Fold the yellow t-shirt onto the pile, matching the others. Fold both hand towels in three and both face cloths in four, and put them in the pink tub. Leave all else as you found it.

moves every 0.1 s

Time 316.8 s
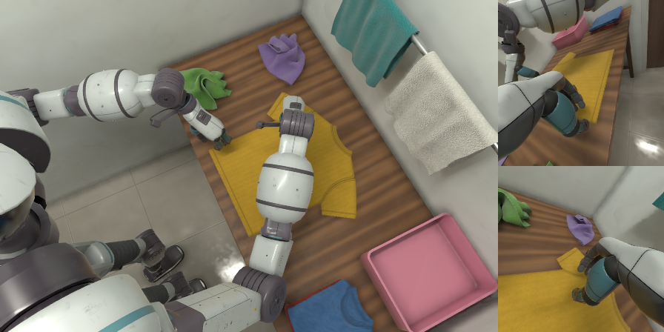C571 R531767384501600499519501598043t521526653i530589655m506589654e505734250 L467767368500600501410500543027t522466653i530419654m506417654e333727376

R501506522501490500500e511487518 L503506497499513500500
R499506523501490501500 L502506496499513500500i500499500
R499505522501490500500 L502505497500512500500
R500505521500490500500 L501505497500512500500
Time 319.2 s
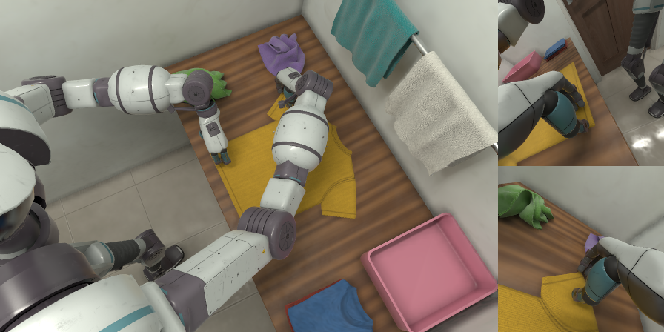C571 R531776414500600501467499594043t521526653i530589655m506589654e509715284 L470777363501600499453501588032t521468653i530416655m506416654e350726385

R501507495502500501500 L500506500498500499500
R501508497 L500507500
R500508499 L500506501
R500506500 L500505500
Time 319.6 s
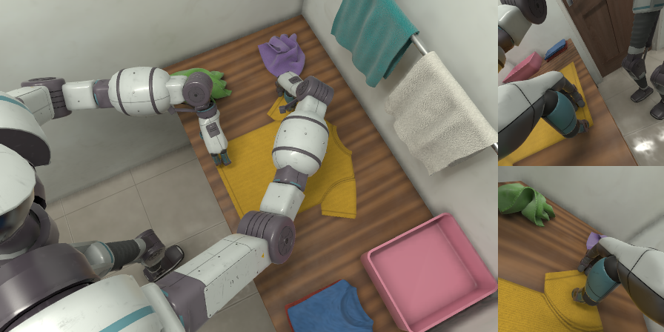C571 R531779413499600502467497594043t522526653i530589655m506589654e508717283 L470779363502600497453503588032t521468653i530416655m506416654e350726384

Rt500501500 L500505500
hold
Lt501500501
hold
hold
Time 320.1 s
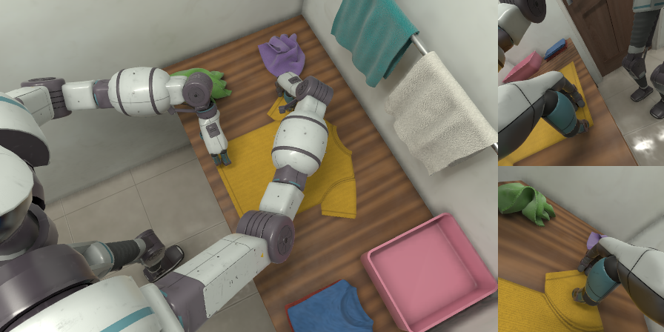C571 R531779413499600502467498594043t521526653i530589655m506589654e508716283 L470779363501600498453503588032t521468653i530416654m506416654e350726384

R501504499t501502500i500498500m500498500 L501505500t500499500i500501500m500501500
R501504498t501505500i500495500m500495500 L501505499t500495500i500504500m500505500
R502503497i500495500 L501504498
R502503497i500494500m500495500 L502504497i500505500m500505500
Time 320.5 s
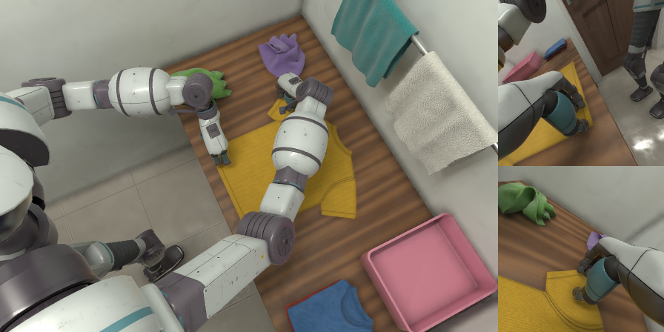C571 R531779412500600502467498594034t521530653i530585655m506585654e508717282 L470779362501600498453502588027t521467654i530419655m506420654e350727384

R502503497t500504500i500494500m500495500 L502504497t501494500i500505500m500505500
Ri500494500m500495500 L502504497t501494499i500505500m500505500
R501503498t500503500i500494500m500495500 L501504497t501493499i500505500m500505500
R501503497t500503500i500494500m500495500 L501504497t500493499i500505500m500505500
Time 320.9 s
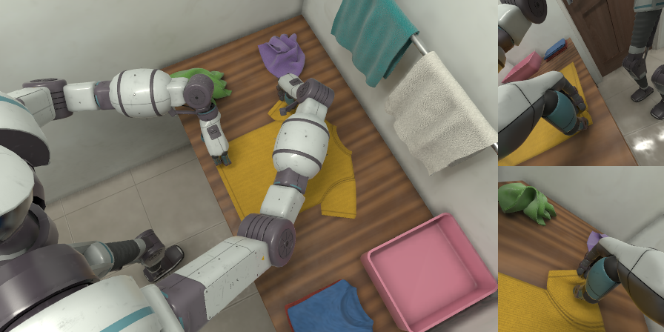C571 R532779411499600502467498594024t521534653i530578655m506579655e509717281 L471779361501600498453503588016t521462653i530425655m506426654e351727384

R502503497t500504500i500494500m500495500 L501503497i500505500m500505500
R502503497i500494500m500495500 L501503498t500496500i500505500m500505500
R501503497t500503501i500494500m500495500 L501503498t500497500i500505500m500505500
R501503497t500503501i500493500m500495500 L501503498t500496500i500505500m500505500
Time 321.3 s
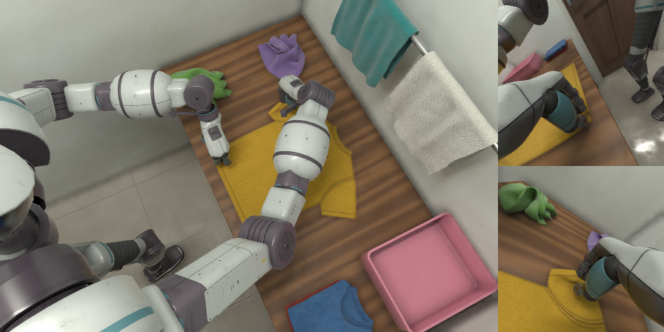C571 R532779410499600503467497594013t521538653i530571655m506573655e509718280 L471779360502600497453503588005t521457653i530431655m506432655e351728384

R502503497t500504500i500493499m500495500 Lt500496500i500505500m500505500
R502503496t500506500i500493499m500495500 Lt500496500i500505500m500505500
R501503496t500506500i500494499m500495500 Lt500495500i500506499m500505500
R501503497i500495500m500495500 L499503500500500500500t500494500m500505500
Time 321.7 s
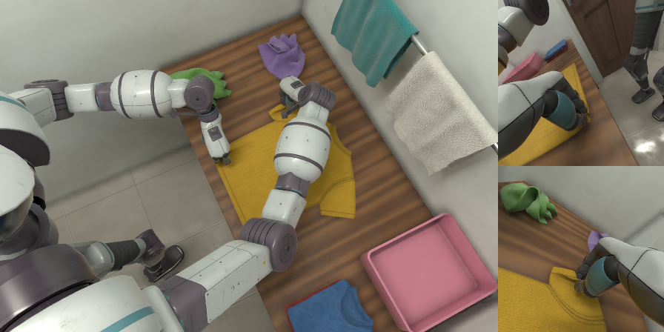C571 R533779409499600503467497594001t521544654i530564655m506567655e509719279 L472779360502600497453504588000t521456654i530435655m506437655e351728384

Rt500505500m500494500 Lt500497499i500503499m500501499
Rt500506500m500495500 Lt502485495i500511496m500505497
Rt500507499i500498499 L500504501t503473490i499519493m501509495
Rt501510497i500492497m500497498 Lt504465485i498524489m501512494
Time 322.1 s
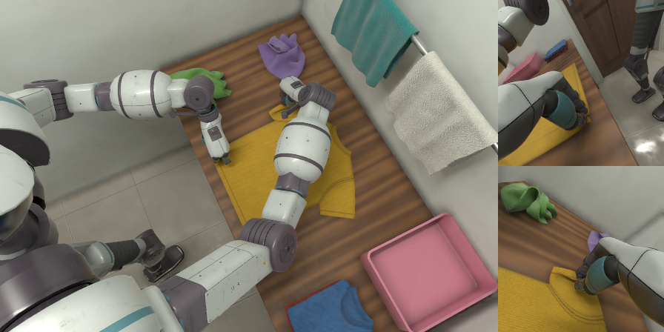C571 R533779409499600503467497594000t521545654i530565656m506562655e509719278 L472779360502600497453504588000t521455654i530437655m506438654e351728383

Rt502522492i499484494m500493496
Rt503532487i498476490m501489494
Rt504535485i498475489
hold
Rm501491495 Li497522490
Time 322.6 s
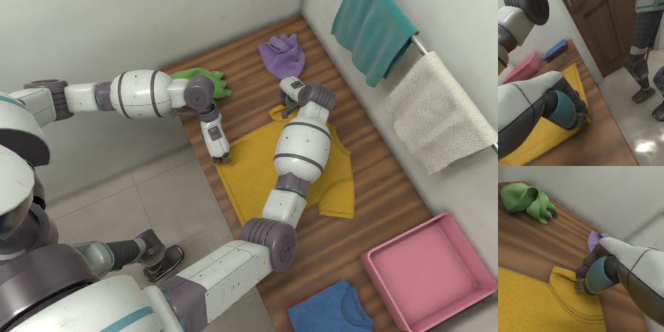C571 R533779409499600502467497594000t521546654i529564655m506559654e509719278 L472779360502600497453504588000t521454654i531437655m505440653e351728383

hold
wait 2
R502494497501500500500 L500499499502500501500
R504484494502500501500 L501495498504500502500
R506478492502500501500 L502492496506500503500
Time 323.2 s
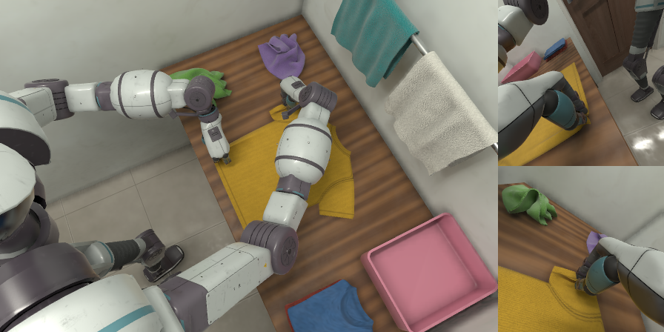C571 R533776408499600504467496594000t521546654i529564655m506559654e511719276 L472778360500600500453500588000t521454654i530437655m505440653e352728384

R506478491502500501500 L502492495506500503500
R506481489503500502500 L502493494506500504500
R506482487504500502500 L503494494506500504500
R508483484504500502500 L503494494506500504500
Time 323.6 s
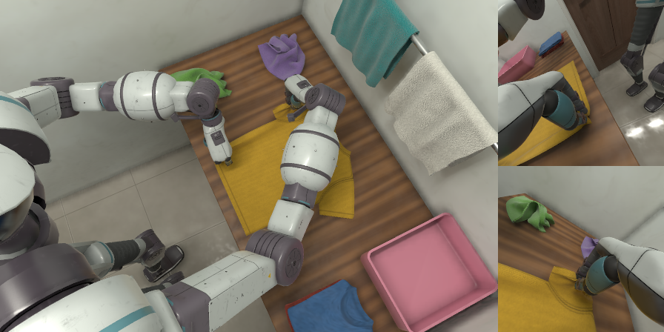C571 R536767403498600508467491594000t521546654i529564655m506559654e514720270 L472775358495600509453490588000t521454654i530437655m505440653e356727385

R509484481505500502500 L503495493507500504500
R510486478505500503500 L503496492507500504500
R511488477505500503500 L504497491507500503500i499523489
R512489477505500502500 L504497492506500503500
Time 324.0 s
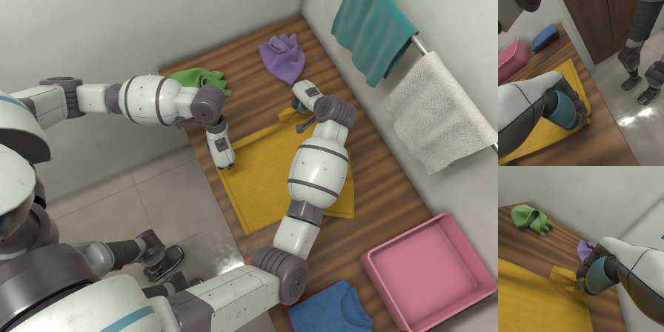C571 R540760395495599516467483593000t521546654i529563655m506559654e516723259 L474773355490598519454479586000t520454653i530437655m505440653e362728386

R511492476505500502500 L504498492506500503500
R511494476504500502500 L504499492505500503500t505466486
R511496477503500502500 L503499493505500503500
R507498486502500501500 L502499496
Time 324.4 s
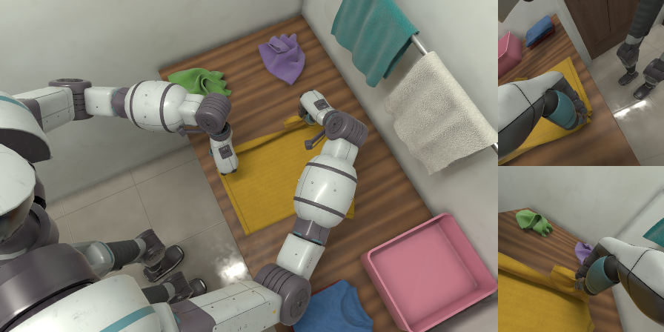C571 R545757385493597522468477592000t521546654i529564655m506559654e517725249 L475772352486596526455470584000t520453653i529436655m505440654e367729385

L501500498
hold
hold
hold
